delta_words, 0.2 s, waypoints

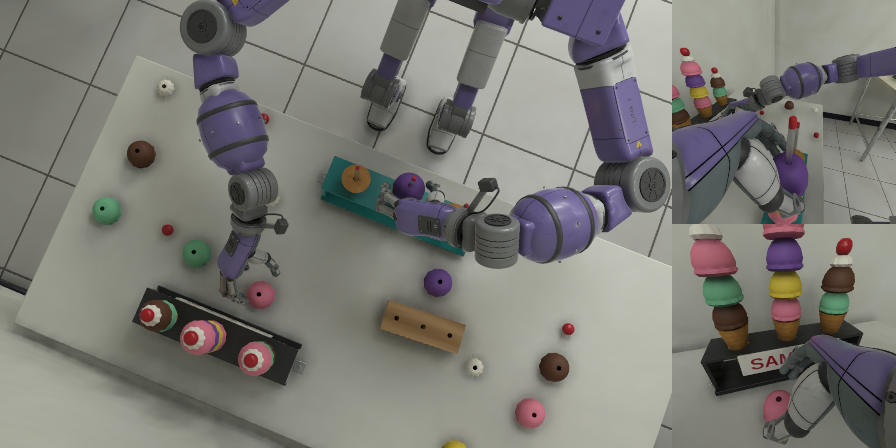R -158 1439 75, 35 82 -45, -78 0 -62, 66, tips 15 6 124, 23 87 125, 7 88 125, -10 40 66. L 125 1283 236, -8 82 57, 99 0 14, 62, tips 15 -8 125, 24 -85 125, 6 -85 125, -10 -40 66. Base. Camera 2256, 0 99 13, 100 0 0

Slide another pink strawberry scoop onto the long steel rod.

R left 10 down 2 near 6 tipaway 0 open 1t500500500i500500500r500500500 L right 7 up 12 near 37 ccw 1 open 1t500500500i500500500m500499500r500500499 B500500500
